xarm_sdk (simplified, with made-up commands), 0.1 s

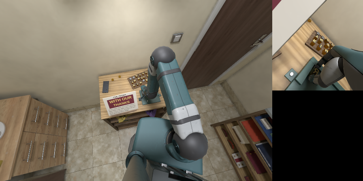R 436 228 32, -1 -2 -100, 86 51 -2, 9, tips 16 29 124, 16 61 125, 7 45 63. Base. Head 14 63. Camera 1 188 950, 44 11 -89, 24 -97 0
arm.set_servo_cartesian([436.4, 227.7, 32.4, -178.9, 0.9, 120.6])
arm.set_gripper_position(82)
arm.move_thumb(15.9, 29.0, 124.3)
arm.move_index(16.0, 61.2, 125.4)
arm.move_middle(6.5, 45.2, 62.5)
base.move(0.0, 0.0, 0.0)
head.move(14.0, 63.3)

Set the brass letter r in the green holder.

arm.set_servo_cartesian([435.7, 231.0, 32.4, -179.0, 0.8, 120.6])
arm.set_gripper_position(0)
arm.move_thumb(16.4, 39.7, 121.7)
arm.move_index(17.0, 51.9, 122.9)
arm.move_middle(6.5, 45.2, 62.4)
base.move(-0.1, 0.0, 0.0)
head.move(13.9, 63.2)
